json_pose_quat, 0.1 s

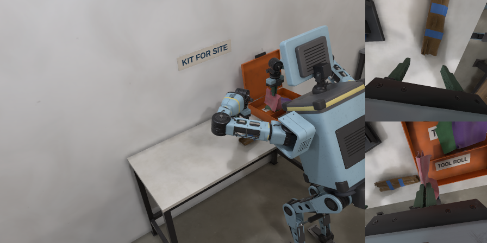R 494 -69 226, -1 0 -100, 2 -100 0, 4. L 452 231 148, 0 1 -100, -100 2 0, 76. Base. Camera -714 1144 1213, 76 -33 -56, -48 -87 -13
{"right": {"position": [0.494, -0.069, 0.226], "rotation": [0.000, -1.000, -0.009, 0.006], "gripper": 0.004}, "left": {"position": [0.452, 0.231, 0.148], "rotation": [0.006, -0.699, 0.715, 0.005], "gripper": 0.076}, "base": [0.000, 0.000, 0.000]}

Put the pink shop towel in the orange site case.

{"right": {"position": [0.494, -0.068, 0.226], "gripper": 0.006}, "base": [0.000, -0.011, 0.000]}
